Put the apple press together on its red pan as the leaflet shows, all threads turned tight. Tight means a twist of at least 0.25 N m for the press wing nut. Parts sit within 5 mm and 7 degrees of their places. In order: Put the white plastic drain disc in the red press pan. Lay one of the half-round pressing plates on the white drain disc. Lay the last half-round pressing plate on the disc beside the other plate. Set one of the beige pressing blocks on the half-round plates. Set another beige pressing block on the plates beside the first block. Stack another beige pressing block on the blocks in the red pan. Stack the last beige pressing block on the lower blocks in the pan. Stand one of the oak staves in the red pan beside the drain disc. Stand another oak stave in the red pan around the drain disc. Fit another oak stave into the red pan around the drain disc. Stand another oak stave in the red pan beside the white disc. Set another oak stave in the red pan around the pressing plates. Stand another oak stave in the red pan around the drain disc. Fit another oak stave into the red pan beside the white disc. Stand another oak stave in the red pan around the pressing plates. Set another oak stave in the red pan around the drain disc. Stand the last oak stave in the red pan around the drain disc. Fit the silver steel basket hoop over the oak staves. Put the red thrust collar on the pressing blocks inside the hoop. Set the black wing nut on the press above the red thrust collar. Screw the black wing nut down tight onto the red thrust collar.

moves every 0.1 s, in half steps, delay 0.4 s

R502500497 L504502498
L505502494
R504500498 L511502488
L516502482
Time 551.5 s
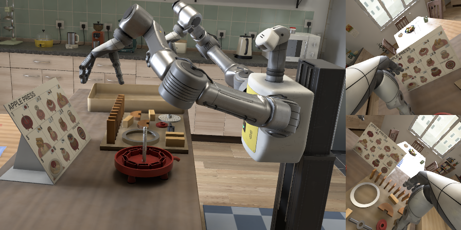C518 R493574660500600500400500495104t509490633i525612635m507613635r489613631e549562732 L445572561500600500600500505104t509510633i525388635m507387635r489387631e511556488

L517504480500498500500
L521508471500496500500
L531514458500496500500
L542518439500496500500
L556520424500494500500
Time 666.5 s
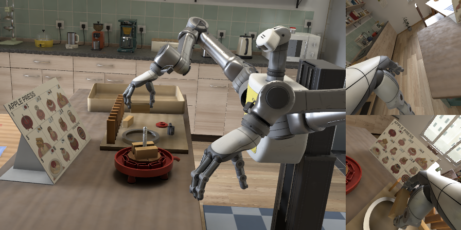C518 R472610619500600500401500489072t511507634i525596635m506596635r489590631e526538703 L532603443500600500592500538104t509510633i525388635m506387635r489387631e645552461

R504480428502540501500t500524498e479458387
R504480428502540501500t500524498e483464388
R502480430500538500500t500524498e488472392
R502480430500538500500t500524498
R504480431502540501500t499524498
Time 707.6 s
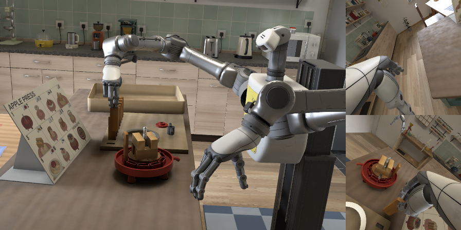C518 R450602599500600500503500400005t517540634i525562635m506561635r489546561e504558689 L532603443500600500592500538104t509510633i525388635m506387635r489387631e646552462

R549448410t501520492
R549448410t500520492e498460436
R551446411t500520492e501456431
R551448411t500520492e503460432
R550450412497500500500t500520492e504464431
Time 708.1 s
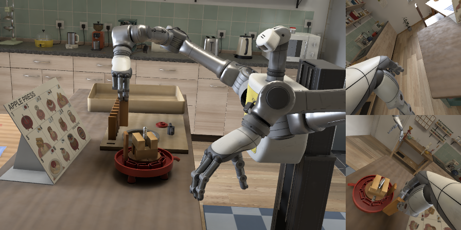C518 R463589576500600499503499400005t517540634i525562635m506561635r489546560e503548677 L532603443500600500592500538104t509510633i525388635m506387635r489387631e646552462

R546458417t500520492
R542472427t500520492
R538496436t500520493
R534524443t500520493
R528546456t500520492e495504469
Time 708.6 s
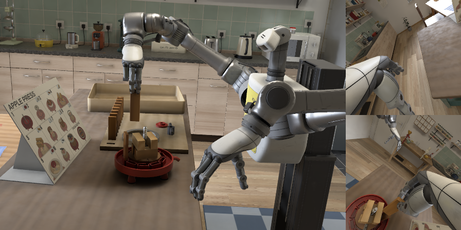C518 R475575554500600499503499400005t517540634i525562635m506561635r489546560e505538659 L532603443500600500592500538104t509510633i525388635m506387635r489387631e645552462

R519554471t500520492e494508481
R512552484t499520492e492512491
R508542493t499520492e490516497
R504534498t499520492e493514500
R502532501t499520492e493514500
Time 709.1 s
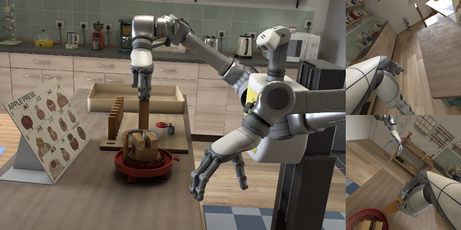C518 R482581540500600499503499400005t517540634i525562635m506561635r489546560e504537650 L532603442500600500592500538104t509510633i525388635m506387635r489387631e645552461

R502536501t499520492e492514501
R503548502t499519492e490518503
R504550501t499519492e490518500
R503542500t499520492e493516500
R502524501t499520493e494510498
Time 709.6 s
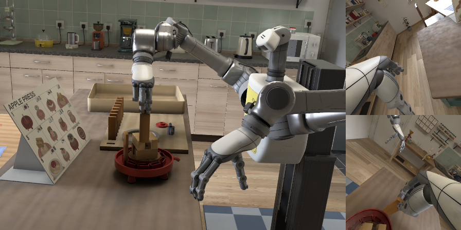C518 R483591539500600498503498400005t517540634i525562635m506561635r489546560e502540650 L532603442500600500592500538104t509510633i525388635m506387635r489387631e645552462

Rt499520493e497506500
Rt498520493
Rt498520492
R503502500t498520492
Rt498520492
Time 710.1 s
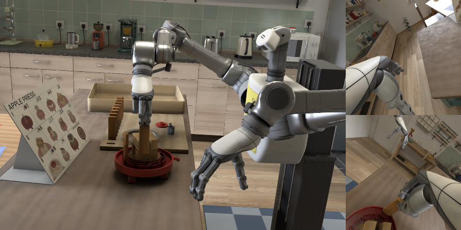C518 R482599539500600498503498400006t517540634i525562635m506561635r489546560e501543650 L532603442500600500592500538104t509510633i525388635m506387635r489387631e645552462

Rt498519492i498490496
R502502501t498519492
Rt498520493
Rt498520493m500491496
R503502502t498520493
Rt498520493
Rt497520492
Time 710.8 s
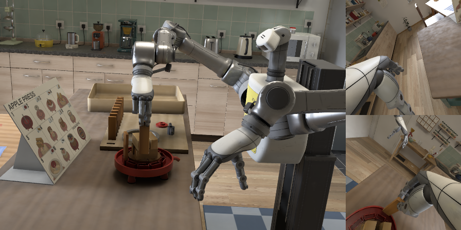C518 R482599539500600498503498400005t517540634i524562635m506561635r489546560e501543650 L532603442500600500592500538104t509510633i525388635m506387635r489387631e645552462

R502510504t497520492
R502520507t497520492
R502532511500498500500t497519492
R502536511t497519492
R501538508499498502500t497519492
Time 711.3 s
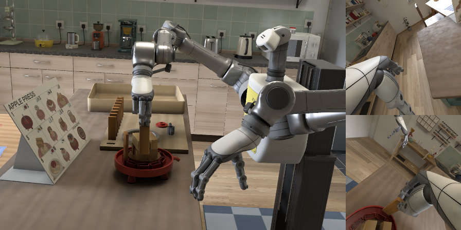C518 R483600539500600498503498400005t517540634i524562635m506561635r489546560e501543650 L532603442500600500592500538104t509510633i525388635m506387635r489387631e645552462

R501532506t497519493
R502526504t497519493e497506500
R503520502t497519493
R504516501t497519493
R503516500t496520493
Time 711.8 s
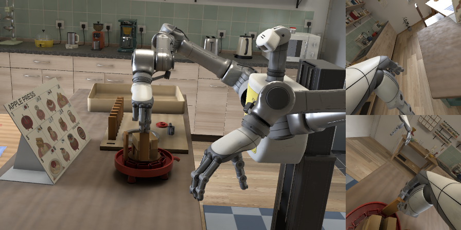C518 R482608542499600498504498400006t517540634i524562635m507561635r489546560e499547652 L532603443500600500592500538104t509510633i525388635m506387635r489387631e645552462

R502520501t496520493i499490497
R502526501t496520493
R503524500t496520492
R503520500t496520492
Rt496520492
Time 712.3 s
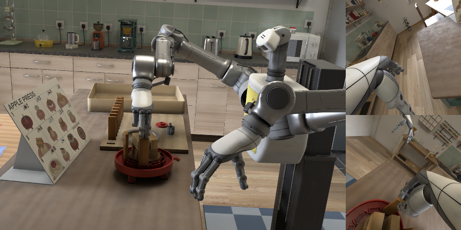C518 R482612542499600498504498400006t517539634i524562635m507561635r489546560e498548652 L532603442500600500592500538104t509510633i525388635m506387635r489387631e645552462

Rt496519493
R502510501t496519493
Rt496519493
Rt497515495i499493497m500493497
Rt499505499i500498499m500498499
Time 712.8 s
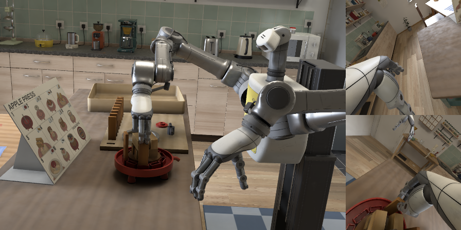C518 R482616542499600497504497400005t517540634i525562635m507561635r489546560e498549652 L532603443500600500592500538104t509510633i525388635m506387635r489387631e645552462

Rt500499500i500501500m500501500
hold
Ri500501500m500501500
Rt500500499i500501500m500501500
Rt500498500i500503500m500503500
Rt500497500
Rm500503500r500499501
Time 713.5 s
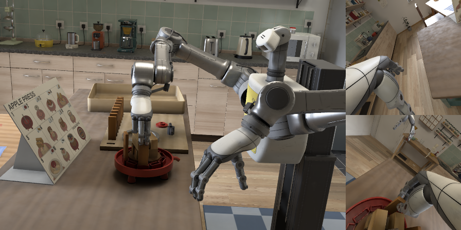C518 R482617542500600498504498400009t516537634i525563635m507563635r489546560e498550652 L532603442500600500592500538104t509510633i525388635m506387635r489387631e645552462

Ri500501500r500498505
R503498500r500498508
R503488500r500499508
R502476501r500499505
R502458504r500500503e508482503
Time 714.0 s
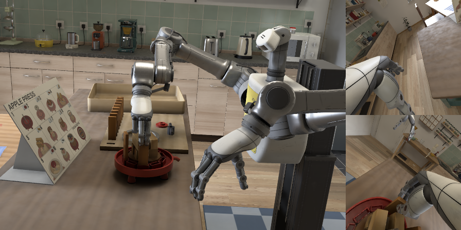C518 R482617542499600498504498400015t516535634i525566635m507566635r489545562e498550652 L532603442500600500592500538104t509510633i525388635m506387635r489387631e645552462

R500446510r500500502
R489446529
R476458552
R464480575501500498500e504508558
R458498591
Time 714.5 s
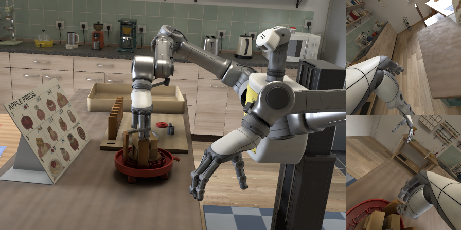C518 R482609543499600498504498400016t516535634i525567635m507567635r489544571e499546653 L532603442500600500592500538104t509510633i525388635m506387635r489387631e645552462

R456508599
R454512603503500500500
R454512603e511524566
R452512602e514522562
R452510602e514524558
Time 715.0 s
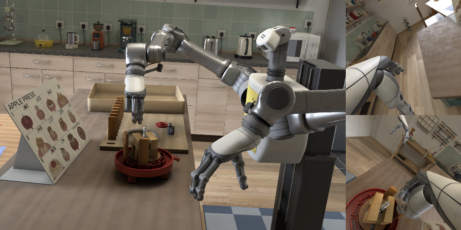C518 R474603559500600498504498400016t516535634i525567635m507567635r489544571e500547665 L532603443500600500592500538104t509510633i525388635m506387635r489387631e645552462

R452512602503502500500e514526552
R452512602e514524548
R452512602e513524542
R453512600e511522536
R455512598503500500500e510522530
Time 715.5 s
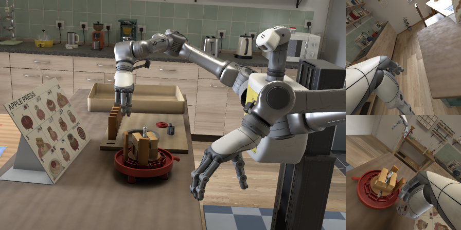C518 R460606588500600498504498400016t516535634i525567635m507567635r489544571e505556687 L532603443500600500592500538104t509510633i525388635m506387635r489387631e646552462

R459514589e508520523
R465520574e502520514
R475524551e500516507
R485530531
R495528514
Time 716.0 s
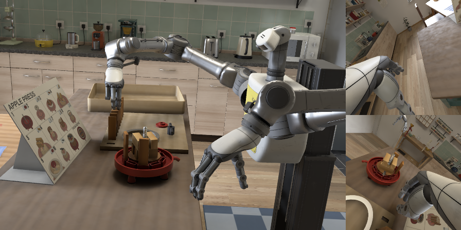C518 R448609614500600499503499400016t516535634i525567635m507567635r489544571e508562698 L532603443500600500592500538104t509510633i525388635m506387635r489387631e646552462

R500522503
hold
hold
hold
hold
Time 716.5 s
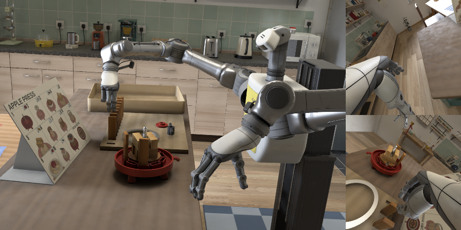C518 R443615622500600499503499400016t516535634i525567635m507567635r489544571e509565700 L532603443500600500592500538104t509510633i525388635m506387635r489387631e646552462

hold
R502500497
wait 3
R504510498500502500500t500498500i500503500m500502500
R504522498500504500500
R504532498500504500500t500498500m500502500
R501536498
R501534498502502501500
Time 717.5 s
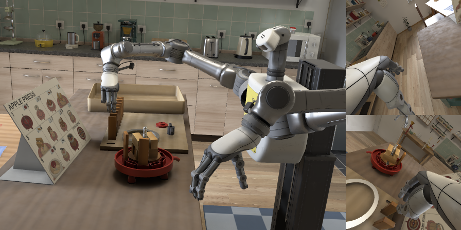C518 R444616622500600500503500400017t516534634i525567635m507567635r489544571e509566700 L532603443500600500592500538104t509510633i525388635m506387635r489387631e646552462

R502526497
R504514498
hold
hold
hold
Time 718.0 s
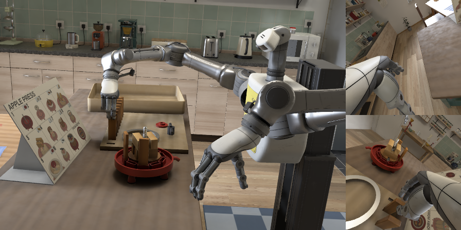C518 R443624622500600500500500400021t516532634i525569635m507569635r489544571e508569701 L532603443500600500592500538104t509510633i525388635m506387635r489387631e646552462

Rt500503500i500497500m500496500
Rt501504500i500496500m500495500
Ri500495500m500495500
Rt501503500i500495500m500495500
Rt500503501i500495500m500495500
Rt500503501i500495500m500494500
Rt500499500i500495500m500500499
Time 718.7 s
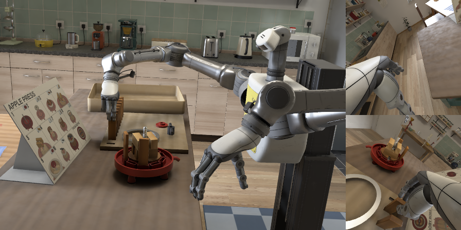C518 R444625622500600500500500400014t516535634i525566635m507565636r489544571e509570701 L532603443500600500592500538104t509510633i525388635m506387635r489387631e646552462

Rt501504499i500499500m500498499
Rt502513496i499497498m499495497r500500499
Rt502521493i498494497m499491496r500500497
Rt503524491i498490496m499489495
Rt502523492i498489496m499488495r500500497
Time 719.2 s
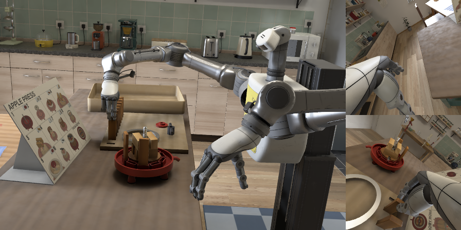C518 R444625622500600500500500400009t516535635i526560636m507561636r489544571e509570701 L532603443500600500592500538104t509510633i525388635m506387635r489387631e646552462

Rt502522492r500500497
Rt502522492r500500497
R504494498t502522492r500500497
R504482498t502522492r500501497e497484490
R502462497t502522492r500501497
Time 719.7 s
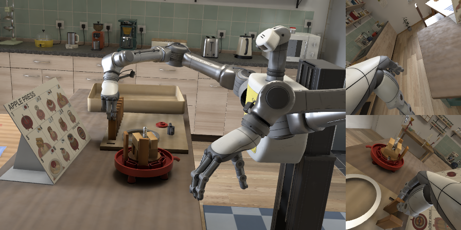C518 R444625622500600500500500400005t517539634i525560635m506560636r489544567e509570701 L532603443500600500592500538104t509510633i525388635m506387635r489387631e646552462

R504444495t502522492r500501497
R509436484500504500500t502522492
R513444465500506500500t501522492r500501498
R522450444500510500500t501522492r500502499e495462474
R528452426500514500500t501522492e495458469
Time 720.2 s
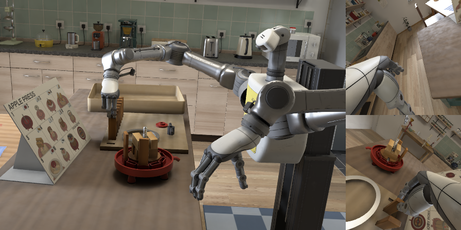C518 R444619622500600500500500400005t517538634i525560635m506560636r489545562e509566701 L532603443500600500592500538104t509510633i525388635m506387635r489387631e646552462

R533450412500520500500t501522492e495454464
R534450403497522500500t501522492e494452458
R537450400497522500500t501522492
R538450399499520502500t501522492
R539450397499520502500t501522492
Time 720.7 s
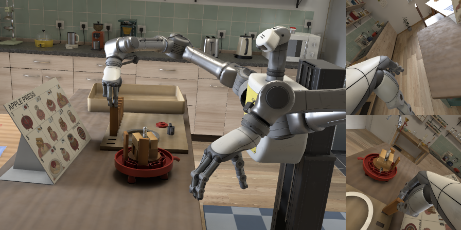C518 R448605610500600500492500400005t517538634i525560635m506560636r489547560e509556695 L532603443500600500592500538104t509510633i525388635m506387635r489387631e646552462

R539450397497522500500t501522492e500442433
R538450399497522500500t500522492m500490495e504438428
R538448399499522502500t500522492e507440423
R537450400499522502500t500522492e508446419
R537454403499520502500t500522492e512450417
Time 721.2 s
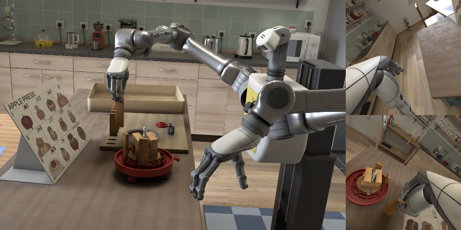C518 R457592584500600500473500404005t517538634i525560635m506560636r489547560e508543682 L532603443500600500592500538104t509510633i525388635m506387635r489387631e645552462

R535464409499518502500t500522492e513456422
R531482421499516502500t500522492e511466428
R527508433499516502500t500522492
R520536445499514502500t500522492
R515552459499510502500t500522492
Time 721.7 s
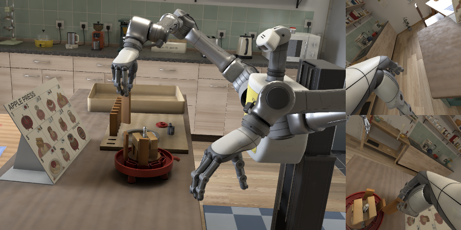C518 R466579559500600499455499411005t517538634i525560635m506560636r489547560e511528661 L532603443500600500592500538104t509510633i525388635m506387635r489387631e645552462

R511554476499506502500t500522492
R507546490497504500500t500522492
R506534499t499522492e496504495
R503532502t499522492
R503538500t499522492
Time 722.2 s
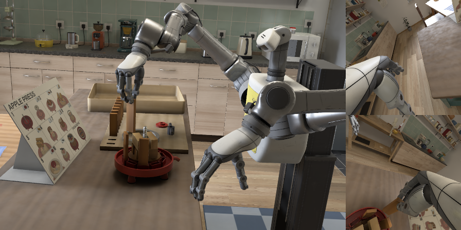C518 R471585543499600499445499417005t517538634i525560635m506560636r489547560e512526649 L532603442500600500592500538104t509510633i525388635m506387635r489387631e645552461

R503544500t499522492
R502538501t499522492
R503526502t499522492
Rt499522492
Rt499522492
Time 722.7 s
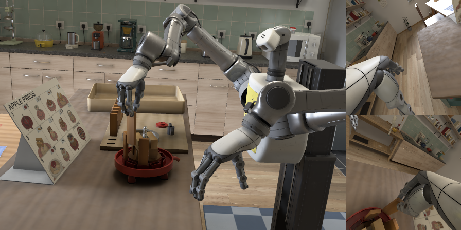C518 R471595543499600498444498417005t517538634i525560635m506560636r489547560e510528648 L532603442500600500592500538104t509510633i525388635m506387635r489387631e645552462

R503500500t499522492
Rt499522492
R502502501t499522492
Rt499522492
R502502504t498522492
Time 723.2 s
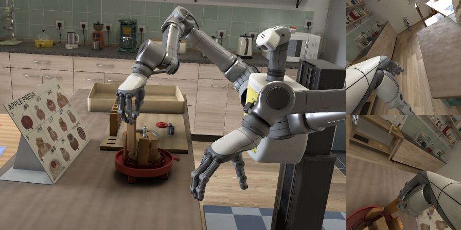C518 R471599543499600498444498417005t517538634i525560635m506560636r489547560e509529648 L532603442500600500592500538104t509510633i525388635m506387635r489387631e645552462

R502502504t498522492
R500502503t498522492
Rt498522492
Rt498522492
Rt498521492
R505508504502502501500t498521492
R508518506t498521492
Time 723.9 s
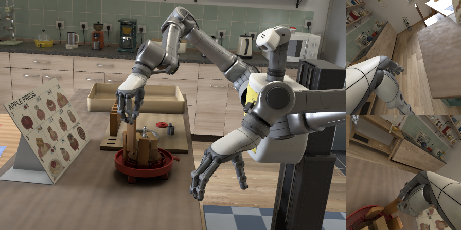C518 R471599543499600498444498417005t517538634i525560635m506560636r489547560e509529649 L532603442500600500592500538104t509510633i525388635m506387635r489387631e645552462

R508530506503502502500t498522492
R507538508t498521492e498504496
R506538505t498521492
R506532505500500503500t497521492
R505526504t497521492
R503520502t497521492i498489495
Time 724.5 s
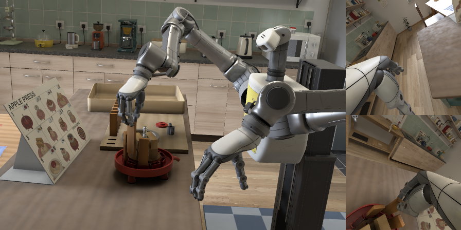C518 R471602544498600499443498418005t517538634i525560635m506560636r489547560e509529649 L532603442500600500592500538104t509510633i525388635m506387635r489387631e645552462

R503518500t497521492
R503516500t497522492
R503518500t497522492i498489496
R503522502t497522492
R503524502t497521492
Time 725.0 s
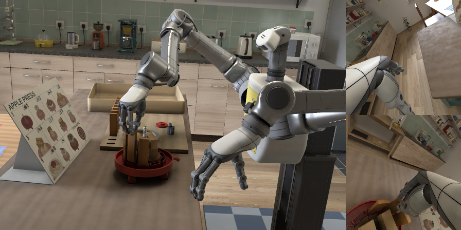C518 R472610545497600500443498418005t516538634i525560635m506560636r489547560e507532648 L532603442500600500592500538104t509510633i525388635m506387635r489387631e645552462

R503522500t497521492
R503516500t497522492
Rt497522492
Rt497521492
Rt497521492
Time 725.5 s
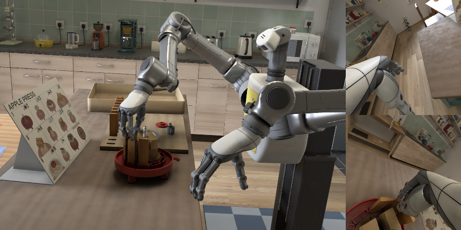C518 R472615545497600500443498418005t516538634i526560635m506560636r489547560e505535648 L532603442500600500592500538104t509510633i525388635m506387635r489387631e645552462

Rt497518493i498491496m500491496
Rt498508498i499496499m500496499
Rt500500501i500501500m499500500
Rt500499500m499501500
Ri500501500
Rt500500499i500501500m500501500
Rt500499500i500503500m500503500
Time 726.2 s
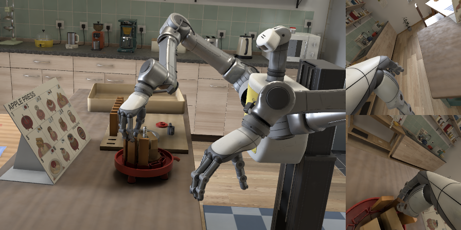C518 R472616545497600500443498418007t516537635i525560635m507560636r489547560e505536648 L532603442500600500592500538104t509510633i525388635m506387635r489387631e645552461

Rt499496500i500505500m501506500r500499502
Rt500497499m501505499r500498506
Rt500499499r500497507
Rt500501500r500498507
R503490500r500499505
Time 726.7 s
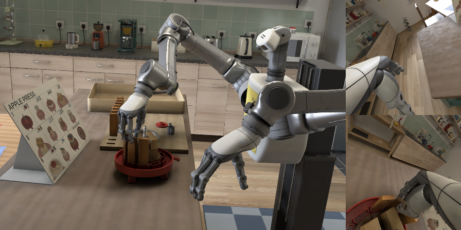C518 R472616545497600500443498418014t516534635i526564635m506564636r489547561e505536648 L532603442500600500592500538104t509510633i525388635m506387635r489387631e645552462

R502478501e514478498
R501458506
R500446510500498500500r500500501
R495448531500492500500
R484460558501488498500
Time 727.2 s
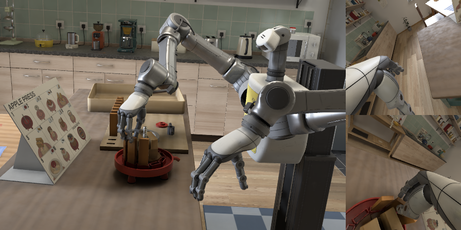C518 R472614545497600500443498418017t516534634i526567635m507567635r489544570e506534648 L532603442500600500592500538104t509510633i525388635m506387635r489387631e645552462

R475480584501484498500
R468496601501480498500e499524592
R466508609501476498500e497538598
R465512611501476498500e497548598
R467514612501476498500e499556592
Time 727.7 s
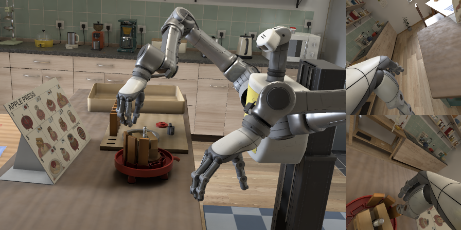C518 R469603555497600500449498414017t516534634i526567635m507567635r489544571e509530659 L532603442500600500592500538104t509510633i525388635m506387635r489387631e645552461

R467512612501476498500e501558586
R465512611501476498500e504558575
R465512611501476498500e504556565
R465514611502476497500e504554555
R465512611502476497500e504548545
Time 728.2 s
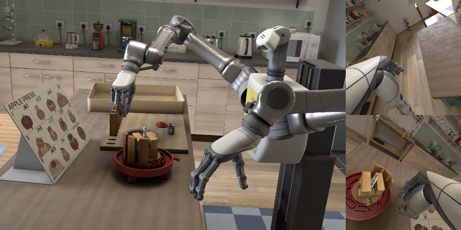C518 R459605584498600499469498405017t516534634i526567635m507567635r489544571e510542684 L532603443500600500592500538104t509510633i525388635m506387635r489387631e646552462

R465512611503476500500e504544535
R465512608503476500500e501540526
R468514601502478497500e498534516
R472518589502482497500
R480524565503488500500
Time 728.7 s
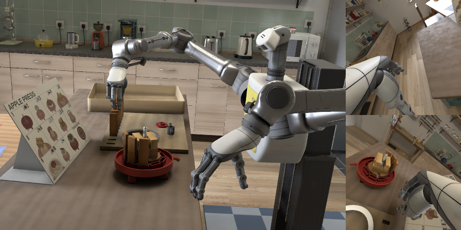C518 R450608612499600499490499401017t516534634i526567635m507567635r489544571e513555700 L532603443500600500592500538104t509510633i525388635m506387635r489387631e646552462

R486532542503494500500
R495530521
R501524506
R503514500
hold
